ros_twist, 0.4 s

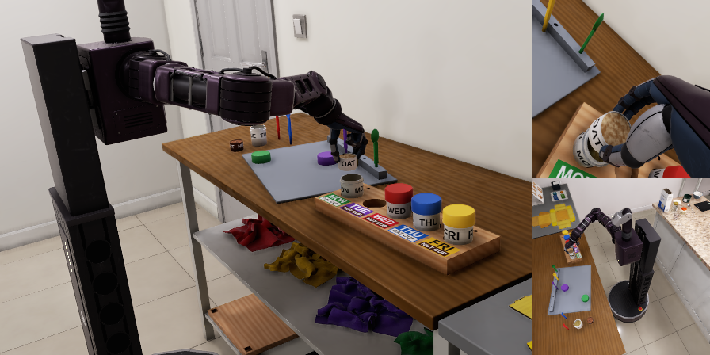R 461 -315 126, -1 1 -100, 100 -6 -1, 38, tips 12 14 105, 20 64 105, 5 65 105, -8 36 47, -18 35 43. Base. Camera -275 -1372 549, 42 84 -34, 88 -47 -9

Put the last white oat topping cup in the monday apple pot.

twist: {linear: {x: 0.001, y: -0.021, z: -0.020}, angular: {x: -0.02, y: -0.01, z: 0.00}}
gripper: {position: 0.023}
thumb: {thumb_x: 0.000, thumb_y: 0.000, thumb_z: 0.000}
index: {index_x: 0.000, index_y: 0.000, index_z: 0.000}
middle: {middle_x: 0.000, middle_y: 0.000, middle_z: 0.000}
ring: {ring_x: 0.000, ring_y: 0.000, ring_z: 0.000}
little: {little_x: 0.000, little_y: 0.000, little_z: 0.000}
cmd_vel: {linear: {x: 0.000, y: 0.000}, angular: {z: 0.000}}
